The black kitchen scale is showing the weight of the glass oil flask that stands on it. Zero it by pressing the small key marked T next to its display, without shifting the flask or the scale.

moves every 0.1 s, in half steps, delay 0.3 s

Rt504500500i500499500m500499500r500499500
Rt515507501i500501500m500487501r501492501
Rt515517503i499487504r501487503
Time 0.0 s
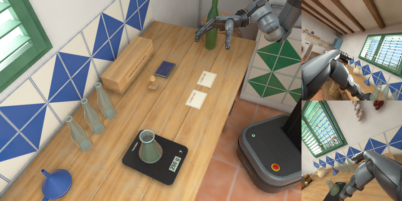C550 R543640432451539422413484546096t517487622i529606624m506607625r482607621e638687502 L606641313411524538545542579096t517513622i529394624m506393625r482393621e736652356

Rt516527503i499487503m500488501r501487502
Rt514528500i499487503m500487500r501487501
Rt513531496i499487502m500487499r501487501
Rt510531492i499487501m500487499r501487500
Rt508530489i499487501m500488498r501487499
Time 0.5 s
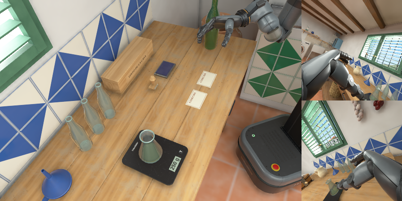C550 R543640432451539422413484546062t537512625i527590628m506591626r483591623e638687502 L606641313411524538545542579096t517513622i529394624m506393625r482393621e736652356

Rt505528486i499488500m500488497r501487499
Rt502526483m500488497r501488498
Rt499524481i499494499m500488496r501488497
Rt496521480m500489496r501488497
Rt496517483i500497500m500489495r501488496
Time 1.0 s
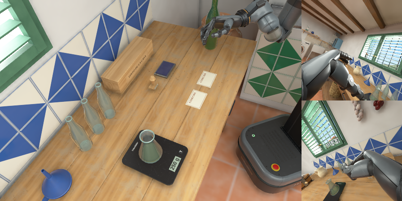C550 R543640432451539422413484546003t550553611i526572629m506572623r485573623e638687502 L606641313411524538545542579096t517513622i529394624m506393625r482393621e736652356

Rt497511488i499494499m500490495r501489495
R493506488503498502500t500506494m500490494r501489495
R484514470509496504500t503503497i500498499m500490493r501490494
R475526446515494507500i500499499m500491493r501490494
R470536426521492509500t503501498i500498499m500491493r501490493
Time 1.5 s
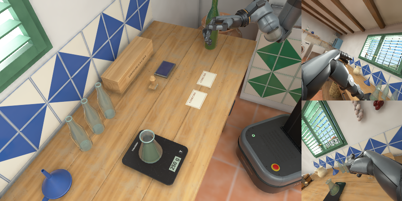C550 R543641431451539422413483546000t547581586i525562627m506554615r487553616e637687502 L606641313411524538545542579096t517513622i529394624m506393625r482393621e736652356

R467544414524490511500t501501496i500495498m500492492r501491493
R467548414524490511500t501501496i500495498m500492492r501491493e452492478
R466550416523490512500t501501497m500493492r501492492e452492478
R467552419523490512500t502501497m500494491r501492492
R467554419524490511500m500494491r500493491
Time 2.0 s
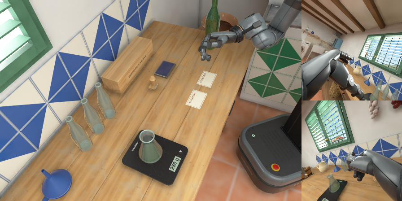C550 R536650414453548426412470536000t550583582i525559625m506541604r488539607e629687497 L606641313411524538545542579096t517513622i529394624m506393625r482393621e736652356

R467554419524490511500t502501497m500495491r500493491e445482474
R467556422524490511500t502501498m500495491r500494491e434474484
R468560424524490511500t502501497m500496491r500495491e441474476
R468562424524490511500t502501497m500498493r500497493e449474465
R471564424524488511500t502501497m500500495r500499495e444466466
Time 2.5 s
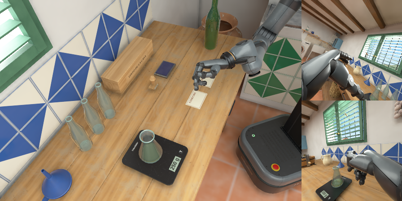C550 R526666390454560435414453517000t553585577i524557625m506531589r489526592e612682489 L606641313411524538545542579096t517513622i529394624m506393625r482393621e736652356

R471566427524488511500t502501497m500501496r500500496e443462463
R471568431524490511500t502502497m500501496r500501496e445458460
R474568440521490511500m500501496r500501496e458464454
R478566453518492509500t501502497m500501496r500501496e476472453
R484560466516492505500t501502497m500502497r500501496
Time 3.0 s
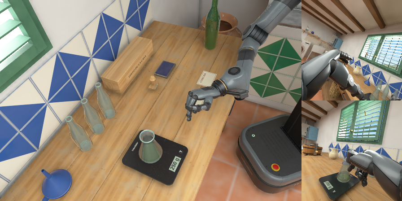C550 R518684371453569446419442497000t556587573i524557625m506529580r489523582e597673479 L606641313411524538545542579096t517513622i529394624m506393625r482393621e736652356

R490546479511494505500t501502497m500502497r500501496
R497530491508496503500t501501497m500502497r500501496
Rm500502497r500501497
R500502500t500500499m500502497r500501497
Rm500502497r500501497
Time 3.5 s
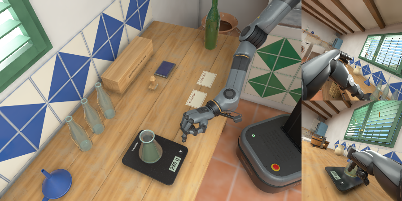C550 R514698363451573452423438485000t558590569i524557625m506532575r488525577e594668470 L606641313411524538545542579096t517513622i529394624m506393625r482393621e736652356

Rm500502497r500502497
R496508495m500502497r500502497
R490520489m500502497r500502497
R487530487m500502498r500502497
R486534489m500503498r500502497
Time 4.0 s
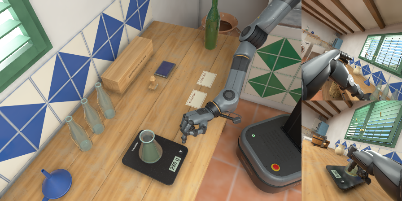C550 R514700362452573452423438484000t558590567i524557625m506535569r488528571e594668469 L606641313411524538545542579096t517513622i529394624m506393625r482393621e736652356

R491536492m500503498r500502497
R495534497m500503498r500502497
R499534497r500502497
R498532499r500502497
R500524500r500502497
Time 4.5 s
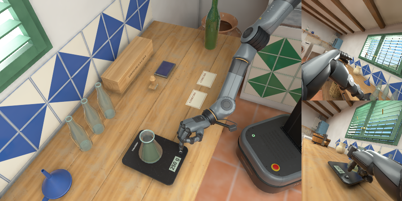C550 R511708360452573452423438484000t558590567i524557625m506539566r488530567e593665463 L606641313411524538545542579096t517513622i529394624m506393625r482393621e736652356

R499512502500500500500r500502498
Ri500497500r500503498
Ri499494499r500503498
R497508501i499492498r500503498
R499498502i499492497r500502498
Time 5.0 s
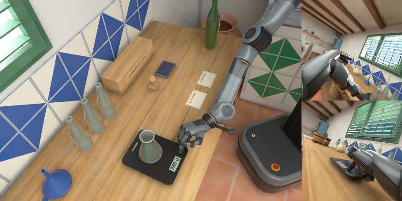C550 R511713360451573452423438484000t558590567i525559625m506541565r487534562e594663458 L607640313411524538545543579096t517513622i529394624m506393625r482393621e736652356

R499480502i499491497
R506454506i499493497
R517432518i500499499
R526426529i500505501
R535430537i501506502e508526565
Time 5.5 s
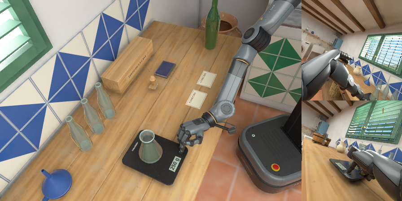C550 R511709360452573452423438484000t558590567i524551623m506541565r487537559e593664460 L606641313411524538545542579096t517513622i529394624m506393625r482393621e736652356

R539440539i500505502e507520562
R539450539e509518556
R535462534 L500500500
R531470532
R522482521
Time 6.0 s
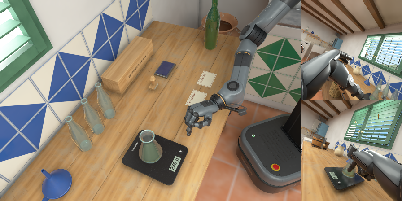C550 R521691369452573452423438484000t558590567i524556624m506541565r487537559e596672479 L606641313411524538545542579096t517513622i529394624m506393625r482393621e736652356

R511492509
hold
hold
Rt501499501i500503500m500499502r500499502
Rt511488513i501511500m500503536r501502536
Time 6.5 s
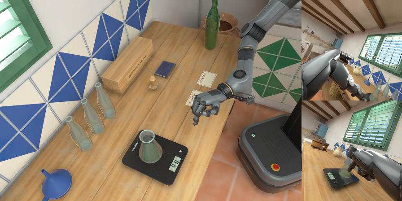C550 R525686374452573452423438484000t558590567i524556625m506541565r487537559e598674485 L606641313411524538545542579096t517513622i529394624m506393625r482393621e736652356

Rt510471530i502516500m500536559r498534561
Rt495451545i502519500m500540550r497541552
Rt461435544i502522500m500543524r496545525
Rt453440529i502520500m500527503r497532505
Rt464456512i502521500m500519502
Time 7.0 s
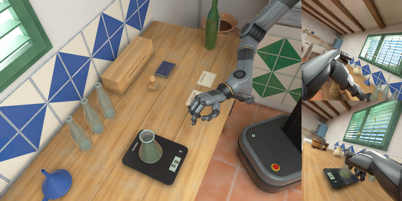C550 R525686374451573452423438484000t569564595i526571625m506565620r486560616e598674484 L606641313411524538545542579096t517513622i529394624m506393625r482393621e736652356

Rt481471501i502519499m500519501r498521501
Rt491482498i501514498m500514500r498518500
Ri501507499m500512500
Rt497492498i500503499
Ri500501500
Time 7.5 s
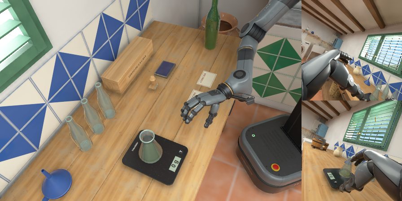C550 R525686374451573452423438484090t520495624i529603624m506601625r483602622e598674484 L606641313411524538545542579096t517513622i529394624m506393625r482393621e736652356

hold
hold
hold
hold
hold
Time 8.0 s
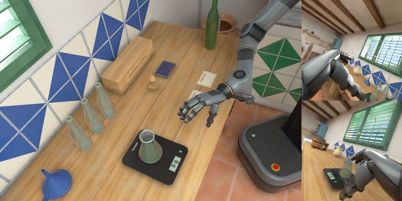C550 R525686374451573452423438484096t517487622i529606623m506607625r482607621e598674484 L606641313411524538545542579096t517513622i529394624m506393625r482393621e736652356

hold
hold
hold
hold
hold
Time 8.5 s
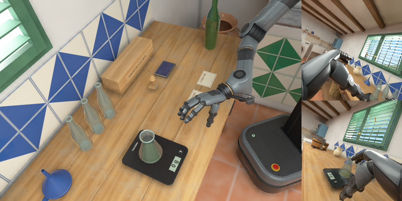C550 R525686374451573452423438484096t517487622i529606623m506607625r482607621e598674484 L606641313411524538545542579096t517513622i529394624m506393625r482393621e736652356

hold
hold
hold
hold
hold
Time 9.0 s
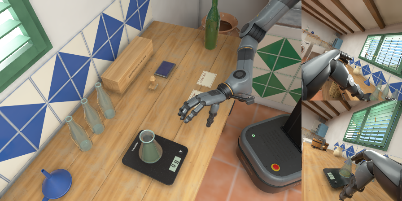C550 R525686374451573452423438484096t517487622i529606623m506607625r482607621e598674484 L606641313411524538545542579096t517513622i529394624m506393625r482393621e736652356

done
